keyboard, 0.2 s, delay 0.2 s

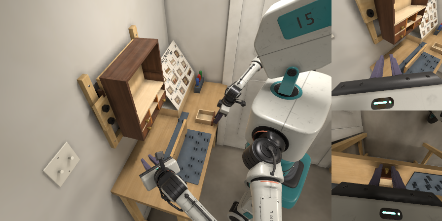R 210 1028 912, -30 95 11, -34 0 -94, 32. L -157 731 459, -45 53 72, 85 0 53, 22. Base. Camera 1040, -8 70 71, 99 11 0

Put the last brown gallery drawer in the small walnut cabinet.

R> x32
